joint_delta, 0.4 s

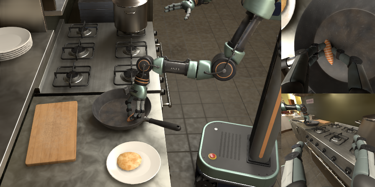R joints 2 40 62 129 -79 -24, 486 -351 154, 46 88 -13, 89 -45 10, 126, tips 0 -75 146, 12 74 147, -12 74 147. L joints 14 15 77 -10 -81 139, 525 444 24, 16 42 -90, 78 -61 -14, 15, tips 0 17 145, 12 -14 147, -12 -16 147. Torso joints 754. Camera 194 1445 974, 22 -75 -62, -96 -27 -1

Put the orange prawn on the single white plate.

L499501509502490497485t500493498i500503499m500506498
